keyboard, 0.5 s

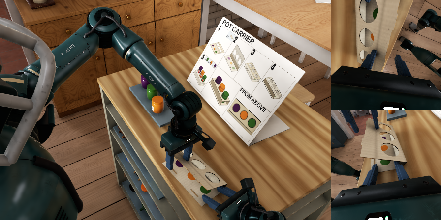R 143 753 460, -53 47 71, 80 0 60, 46. L 41 695 536, -6 100 -5, -80 -8 -59, 54. Camera 769, 0 68 74, 100 0 0

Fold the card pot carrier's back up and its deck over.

L> a6 f22 s4 x1
